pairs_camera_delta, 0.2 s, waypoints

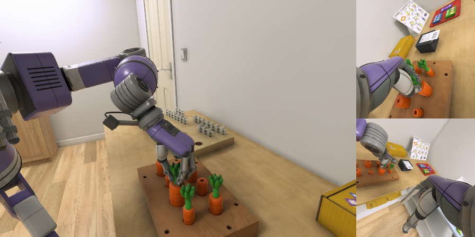R -308 23 321, 5 95 32, 84 13 -53, 96, tips 15 -12 123, 21 106 124, 4 106 125, -13 107 122. L -2 139 448, 7 93 36, -92 -8 38, 3, tips 16 -35 124, 24 -52 125, 7 -53 125, -10 -43 56. Base. Camera 391, -5 -94 -32

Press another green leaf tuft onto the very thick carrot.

R: position x=+0 y=+0 z=+0 | L: position x=-1 y=+6 z=+1 rotation rx=-0.1 ry=+0.0 rz=+0.2 grip=-3 thumb thumb_x=-1 thumb_y=-12 thumb_z=-4 index index_x=-2 index_y=+7 index_z=-3 middle middle_x=-1 middle_y=+7 middle_z=-4 ring ring_x=+0 ring_y=+0 ring_z=+0 | base forward=+0 left=+0 turn_left=+0.0
